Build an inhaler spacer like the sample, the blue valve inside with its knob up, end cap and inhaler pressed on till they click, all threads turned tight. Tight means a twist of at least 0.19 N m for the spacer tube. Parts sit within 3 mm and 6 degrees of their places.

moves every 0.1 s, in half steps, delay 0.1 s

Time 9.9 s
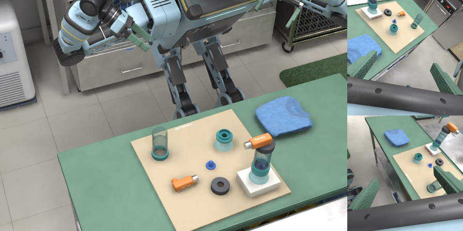C547 R483790604579557475499461408110e409826639 L585786634446557437417479552110e665812680

hold
B500499500
B501496500
B502493500
B502489500
B503485500
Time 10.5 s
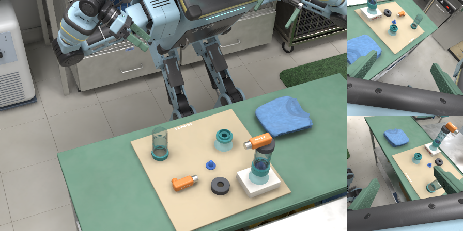C547 R482790604579557475499461408110e408826638 L584786633446556437417479552110e664812679

B504481500
B504478500
B505475500
B506473500
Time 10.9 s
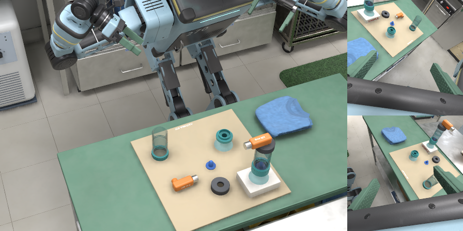C547 R475790598579557475499461408110e399826632 L577786627446556437417479552110e655812672

B506470500
B506468500
B507466500
B507464500
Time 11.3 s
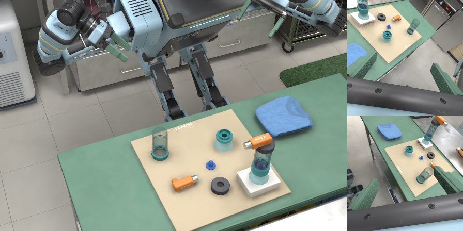C547 R466790590579557475499461408110e391826625 L568786620446556437417479552110e647812666

B508463500
B508462500
B508461500
B508461500
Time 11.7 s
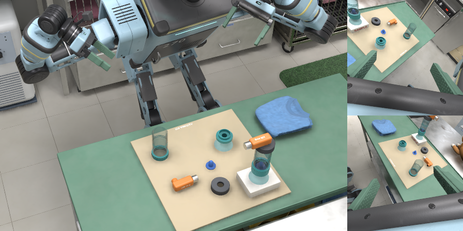C547 R453790580579557475499461408110e378826615 L555786610446557437417479552110e635812655

B508462500
B507462500
B507463500
B507464500
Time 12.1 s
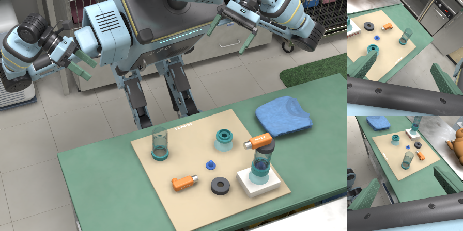C547 R438790568579557475499461408110e362826602 L540786598446556437417479552110e618812642

B507466500
B507467500
B506470500
B506472500
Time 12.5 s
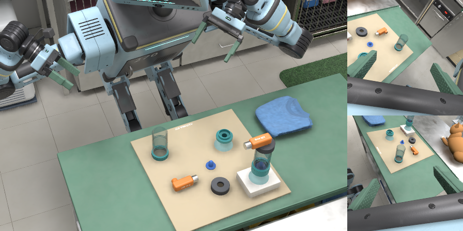C547 R428790559579557475499461408110e353826594 L529786589446557437417479552110e609812635

B505475500
B504478500
B504482500
B503485500
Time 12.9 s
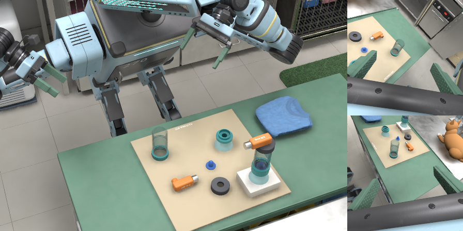C547 R419790552579557476499461408110e344826587 L520786582446557437417479552110e600812628

B502489500
B502492500
hold
hold
